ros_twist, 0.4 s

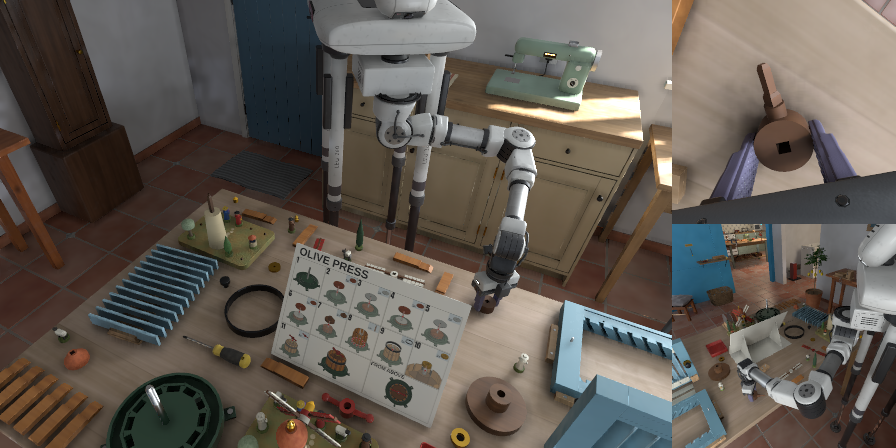R 655 207 17, 0 -1 -100, -18 98 -1, 48. Base. Camera 1385 -336 972, -76 11 -64, 13 99 2

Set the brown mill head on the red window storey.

twist: {linear: {x: -0.005, y: -0.009, z: 0.228}, angular: {x: 0.00, y: 0.00, z: -0.01}}
gripper: {position: 0.043}
cmd_vel: {linear: {x: 0.000, y: 0.000}, angular: {z: 0.000}}
